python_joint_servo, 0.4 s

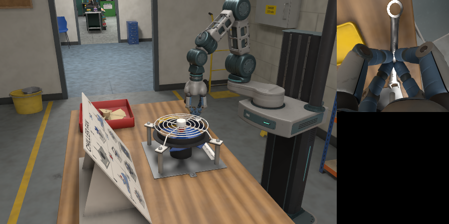R joints 78 -76 4 136 0 40 -104, 364 -173 62, 1 -1 -100, -21 98 -1, 9, tips 0 -12 155, 17 0 155, 0 16 156, -11 0 157. Torso joints 597. Base. Camera 1180 839 597, -51 -77 -38, -83 55 -1
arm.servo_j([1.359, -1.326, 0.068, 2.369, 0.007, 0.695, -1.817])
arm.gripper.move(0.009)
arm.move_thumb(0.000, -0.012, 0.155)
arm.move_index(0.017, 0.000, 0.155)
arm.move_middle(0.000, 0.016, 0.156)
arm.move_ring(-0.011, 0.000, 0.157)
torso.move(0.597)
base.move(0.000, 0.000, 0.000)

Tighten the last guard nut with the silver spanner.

arm.servo_j([1.199, -1.419, -0.202, 2.338, 0.003, 1.006, -0.984])
arm.gripper.move(0.000)
arm.move_thumb(0.000, 0.000, 0.148)
arm.move_index(-0.005, 0.000, 0.142)
arm.move_middle(0.000, -0.007, 0.142)
arm.move_ring(0.014, 0.000, 0.140)
base.move(0.000, 0.000, 0.001)
